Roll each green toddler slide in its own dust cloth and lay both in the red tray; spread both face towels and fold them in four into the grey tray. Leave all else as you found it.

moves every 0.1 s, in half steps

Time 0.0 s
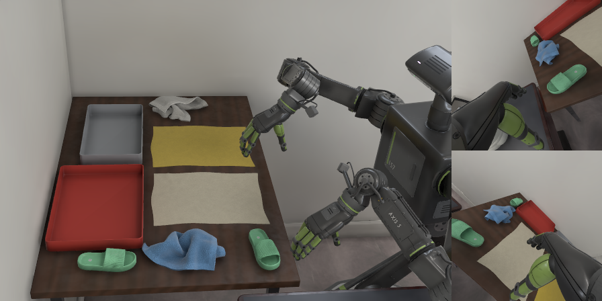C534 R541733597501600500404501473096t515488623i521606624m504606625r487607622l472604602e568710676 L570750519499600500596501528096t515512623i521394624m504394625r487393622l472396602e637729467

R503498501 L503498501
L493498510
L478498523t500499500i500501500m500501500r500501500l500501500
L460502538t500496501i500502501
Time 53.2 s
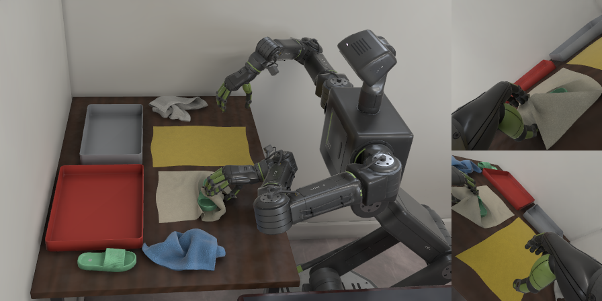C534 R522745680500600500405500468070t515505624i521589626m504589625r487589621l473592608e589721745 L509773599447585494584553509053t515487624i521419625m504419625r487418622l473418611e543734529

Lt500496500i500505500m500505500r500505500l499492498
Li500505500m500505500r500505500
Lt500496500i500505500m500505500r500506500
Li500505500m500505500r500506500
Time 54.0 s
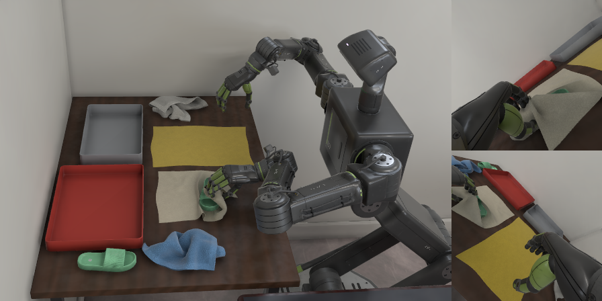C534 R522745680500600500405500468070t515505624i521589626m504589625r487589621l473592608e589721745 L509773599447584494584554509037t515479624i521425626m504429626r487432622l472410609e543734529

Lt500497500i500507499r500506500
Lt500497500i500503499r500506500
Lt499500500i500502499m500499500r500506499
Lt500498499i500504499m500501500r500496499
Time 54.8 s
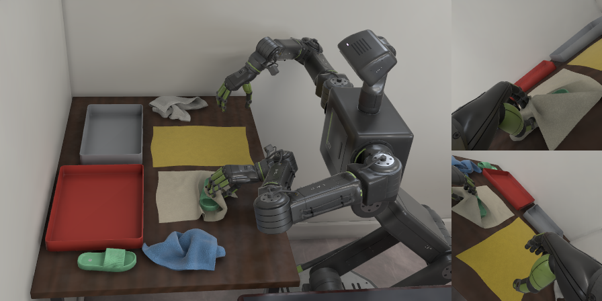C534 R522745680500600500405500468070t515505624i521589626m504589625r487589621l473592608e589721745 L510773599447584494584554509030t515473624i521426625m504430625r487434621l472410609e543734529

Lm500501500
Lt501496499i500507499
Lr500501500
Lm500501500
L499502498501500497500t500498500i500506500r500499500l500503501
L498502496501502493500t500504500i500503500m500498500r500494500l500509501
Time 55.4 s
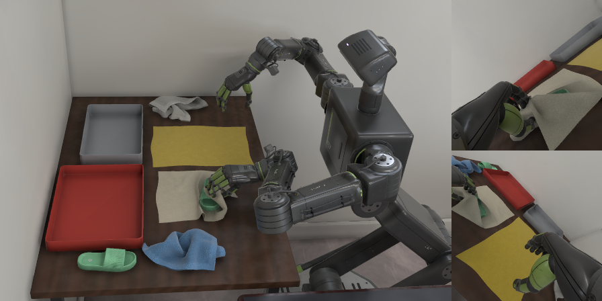C534 R522745680500600500405500468070t515505624i521589626m504589625r487589621l473592608e589721745 L510773599447585495584553509029t515473624i521426625m504431625r487435621l472410609e543734529

L497500497500504491500t500507501i500501500m500496501r500492500l500510501
L495500498499504489500t500509501i500499500m500494501r500491500l501508499
L494500496500504487500i500498499m500495500
L494500496502504486500t500505500i500496500m500496500r500495500l500499499e505488487
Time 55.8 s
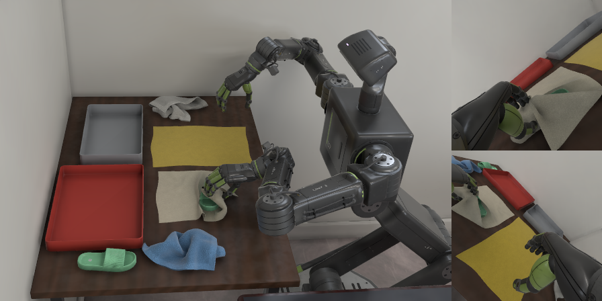C534 R522745680500600500405500468070t515505624i521589626m504589625r487589621l473592608e589721745 L509773599455589496589545507042t515481625i521424625m504425625r487424621l473422609e544732526

L494500496500504487500
L495498498501504488500t500504500i501496500m500496500r500497500l500496500
L497498497502504490500i501497500
L496498495501502493500t500504500i501495500m500496500r500496500l500497500
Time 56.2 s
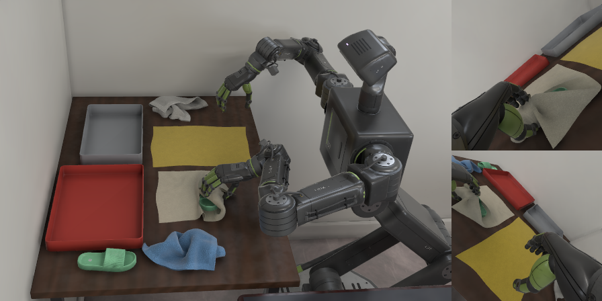C534 R522745680500600500405500468070t515505624i521589626m504589625r487589621l473592608e589720745 L508773598462593498592538504050t515485625i522420625m504421625r487421621l472418609e545730523

L497498497501502493500i500496500r500497500l500498500
L497500497501504493500t500504500i500496500m500497500r500496500l500497500
L498502496501504493500i499499500
L498502496499502494500t500504500i499498500m500496500r500497500l501498500
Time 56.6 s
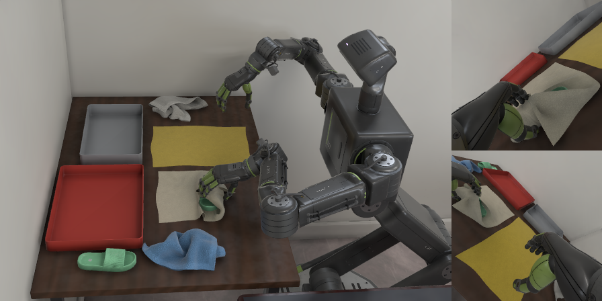C534 R522745680500600500405500468070t515505624i521589626m504589625r487589621l473592608e589720745 L507773598467594499594533503057t515489625i521416625m504418625r487417621l472415609e546730522

L497502497499502494500i500499500l500498500
L497502497501502493500t500504500i500497500m500496500r500496500l500498500
L497504497500504491500
L497504497500504491500t500503500i500496500m500496500r500496500l500496499
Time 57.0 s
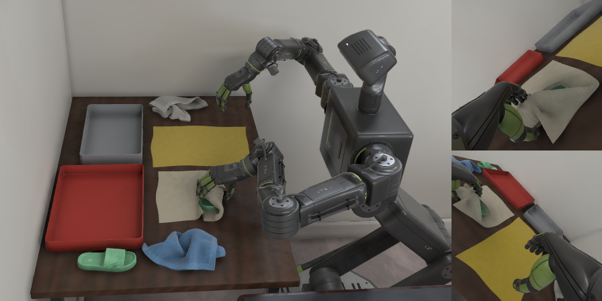C534 R522745680500600500405500468070t515505624i521589626m504589625r487589621l473592608e589720745 L506774598473596500596527500066t515493625i521412625m504413625r487412621l472412609e546729520

L496506495501504488500i500498500
L494508496500504485500t500503500i500498500m500497500r500498500l500497499
L495508498500504487500m500499500
L497506497500504491500l500499500e501492497
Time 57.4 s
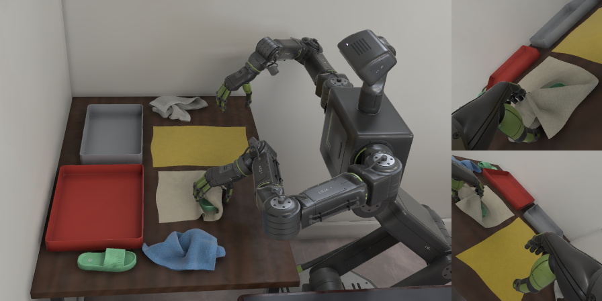C534 R522745680500600500405500468070t515505624i521589626m504589625r487589621l473592608e589720745 L505776597481598500598519498071t515496625i521410625m504410625r487410621l472409608e547729519

L501504497500502496500
hold
L502498499
hold
Lt500496500i500506500m500505500r500505500l500507501
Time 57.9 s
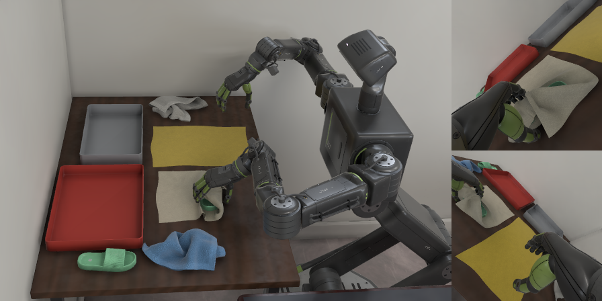C534 R522745680500600500405500468070t515505624i521589626m504589625r487589621l473592608e589721745 L505777597484599500599516497071t515496625i521410625m504410625r487410621l472408608e547728519

hold
Li500505500m500505500r500505500l500506500
Lt500497500i500505500m500505500r500505500l500505500
Lt500497500i500505500m500505500r500505500l500505500
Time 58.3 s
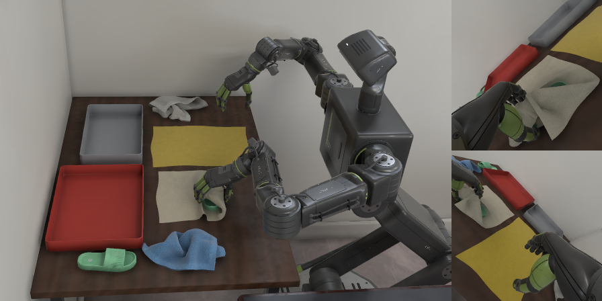C534 R522745680500600500405500468070t515505624i521589626m504589625r487589621l473592608e589721745 L505777597484599500599516497062t515493625i521416625m504416626r487417621l472418609e547728519

Lt500496500i500505500m500505500r500505500l500505500
Li500505500m500505500r500505500l500505500
Lt500501500i500505500m500506500r500505500l500505500
Li500505500r500505500l500505500
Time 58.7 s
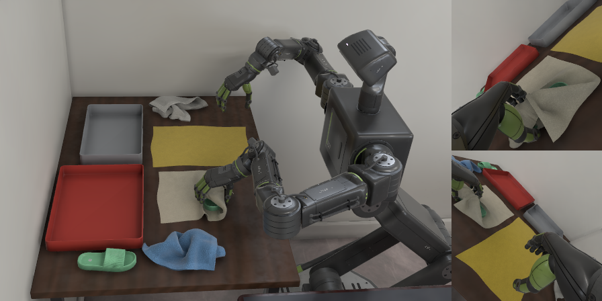C534 R522745680500600500405500468070t515505624i521589626m504589625r487589621l473592608e589721745 L505777597484599500599516497062t515496624i521418625m504419626r487423621l472424609e547728519

Li500501500m500506499r500505500l500505500
Lt500499500i500499500m500506499r500505500l500505500
Lt500499500r500505500l500505500
Li500499500m500506500r500505500l500505500
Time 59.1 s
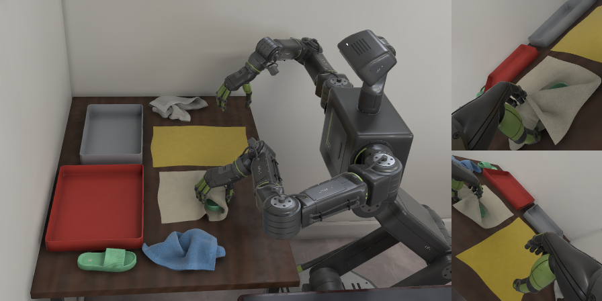C534 R522745680500600500405500468070t515505624i521589626m504589625r487589621l473592608e589721745 L505777597483599500599517497064t515499624i521419625m504423626r487429622l472431609e547728519

Lm500506500r500502500l500505500
Lm500506499r500499500l500505500
Lt500496500i500501500m500502499r500496500l500496500
Lt500491501i500503500m500503499l501491500
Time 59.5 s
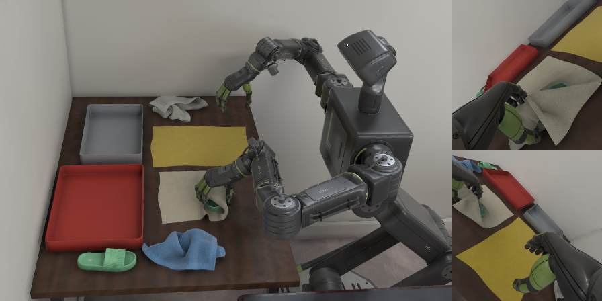C534 R522745680500600500405500468070t515505624i521589626m504589625r487589621l473592608e589721745 L505777597483599500599517497064t515500624i521419625m504423626r487428622l472432609e547728519

Lt500486501i500505500m500504499
Lt500484501i500506500m500506499r500502500
Lr500502500l500499500
Lt500486500i500505499
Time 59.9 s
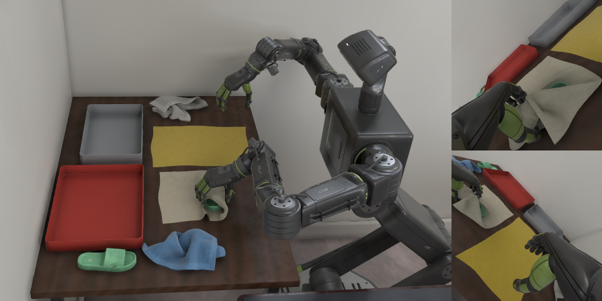C534 R522745680500600500405500468070t515505624i521589626m504589625r487589621l473592608e589721745 L505777597483599500599517497061t516498625i521421626m503422626r487429622l473426609e547728519

Lt500488500i500504499
Lt500491500i500503500m501506499
Lt500489500i500503500
R503498497 L502496499501500497500t500488500m501507498r500499500
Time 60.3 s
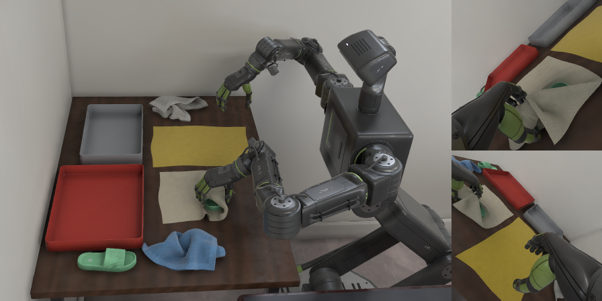C534 R522745680500600500405500468070t515505624i521589626m504589625r487589621l473592608e589721745 L505777597484599500599516497062t516498624i521421626m504422626r487429622l473426609e547728519

R501498493 L502494499501498493500t500486500i500505499
R501496488 L502492499501498488500r500501500
R501496484 L502490499501498482500t500488500i500504499
R502496481 L502488499500496480500
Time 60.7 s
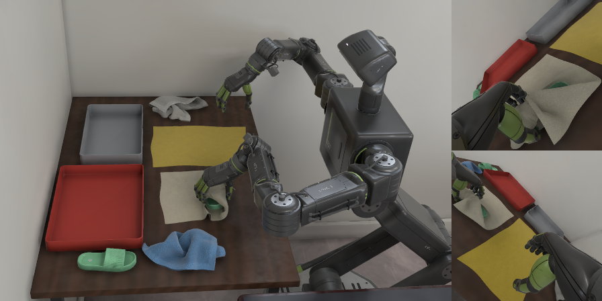C534 R522745677500600500405500468070t515505624i521589626m504589625r487589621l473592608e587721745 L505775597495600500600506499061t516498624i521421625m504422626r487429622l473426609e546727520

R502496481 L504490498499496478500t500486500i499505500
R502496481 L504490498501496478500
R503496479 L502490499502496479500r501500500
R503496479 L502490499500496480500
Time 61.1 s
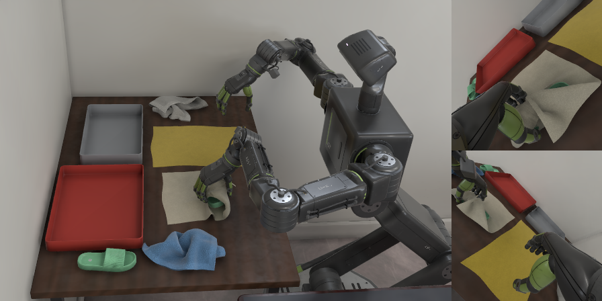C534 R522745673500600500405500468070t515505624i521589626m504589625r487589621l473592608e583721743 L506774597511599501599489502061t516498624i521421625m504422626r488429622l473426609e545725522

R501496478501500502500 L504492498500498480500
R501496478 L504492500502498479500
R503496477499500503500 L504492500501496478500
R502494475 L504492498501496478500
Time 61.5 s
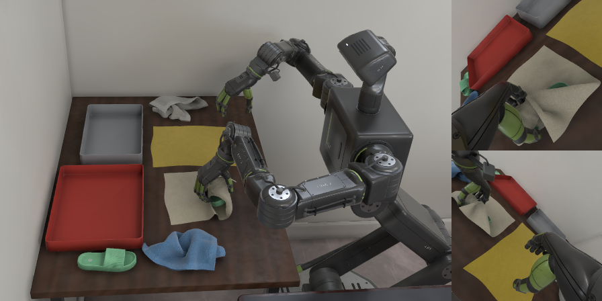C534 R522744668499600500405499468070t515505624i521589626m504589625r487589621l473592608e578721742 L508772598527596501596473504061t516498624i521421625m504422626r488429622l473426609e544724524

R500494476499500503500 L504492498502498479500
R499496474499498503500 L504494498502498479500
R501496473499498503500 L504496500502496479500e493492514
R501496473499500503500 L504494500502496479500
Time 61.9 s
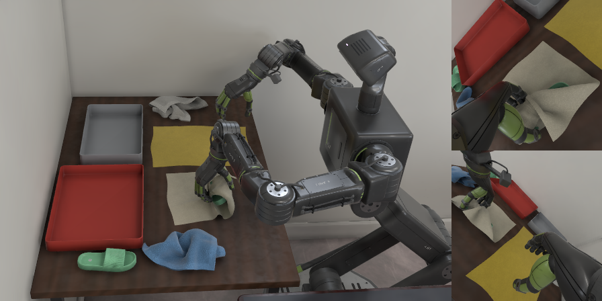C534 R521744663497600499405497468070t515505624i521589626m504589625r487589621l473592608e572721740 L509771598542591503590458506061t516498624i521421625m504422626r488429622l473426609e543724527

R499496474499500503500 L504494498502496479500
R498496472499498503500 L504496498502498479500
R500496471 L505496497503498477500
R500496471499500503500 L505496497503498477500
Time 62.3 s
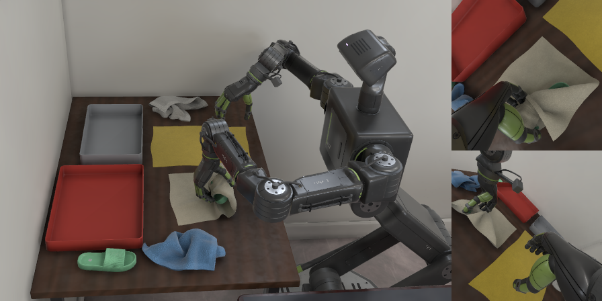C534 R521743657496600498406495467070t515505624i521589626m504589625r487589621l473592608e566720737 L510771598557582505582443507061t516498624i521421625m504422626r488429622l473426609e542724530

R500496471499500503500 L506496499502498479500
R501496469500498504500 L504496500502498479500
R500496467 L504496500502498479500
R498496468499498503500 L506498499503500479500r499501500
